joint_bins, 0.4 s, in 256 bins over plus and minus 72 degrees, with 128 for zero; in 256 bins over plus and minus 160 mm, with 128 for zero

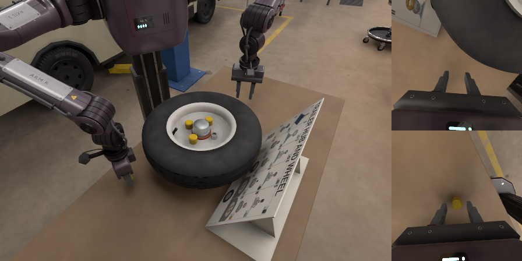R joints 91 51 -124 105 -58 -8 50, 417 -255 39, 0 0 -100, -100 -2 0, 47. L joints 114 66 -130 131 -70 -4 -69, 344 259 146, 0 -1 -100, -65 -76 0, 38. Torso joints 785. Base. Camera 899 -212 664, -64 29 -71, 45 89 -4

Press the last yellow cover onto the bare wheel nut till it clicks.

124 126 127 124 132 127 127 110 128 128 128 128 128 128 128 89 128 128 128 128
